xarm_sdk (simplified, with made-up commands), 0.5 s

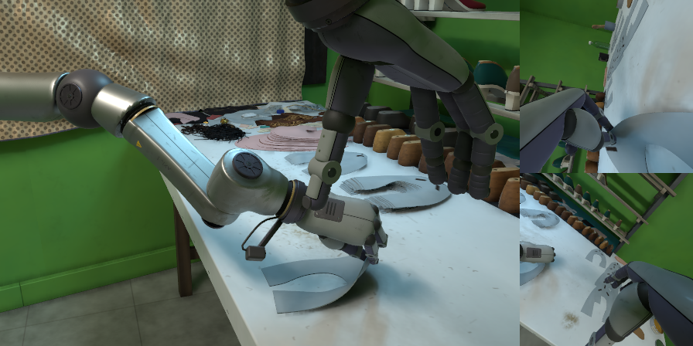R 524 -534 297, 0 0 -100, 100 0 0, 106, tips 16 -12 136, 28 115 137, 6 116 138, -18 116 134. L 704 -271 59, 65 26 -71, -58 78 -24, 0, tips 17 -42 138, 23 -56 138, 6 -32 82, -11 -28 70. Camera 294 -839 435, 34 88 -33, 93 -36 0
right.set_servo_cartesian([524.2, -534.1, 296.7, 180.0, 0.1, 90.0])
right.set_gripper_position(850)
right.move_thumb(16.4, -12.2, 135.7)
right.move_index(28.4, 114.7, 137.3)
right.move_middle(5.5, 115.8, 137.9)
right.move_ring(-17.6, 115.8, 133.9)
left.set_servo_cartesian([704.2, -271.1, 59.1, -161.0, 41.5, -130.5])
left.set_gripper_position(0)
left.move_thumb(17.3, -41.8, 138.1)
left.move_index(22.8, -55.6, 138.2)
left.move_middle(5.5, -32.2, 82.1)
left.move_ring(-11.0, -27.6, 70.4)

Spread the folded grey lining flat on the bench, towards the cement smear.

right.set_servo_cartesian([523.8, -534.2, 296.6, 180.0, 0.0, 90.0])
left.set_servo_cartesian([724.7, -279.2, 43.7, -159.3, 40.0, -131.8])
left.set_gripper_position(1)
left.move_thumb(18.1, -60.7, 131.5)
left.move_index(20.9, -40.5, 131.7)
left.move_middle(5.5, -31.6, 78.5)
left.move_ring(-10.9, -27.6, 70.3)
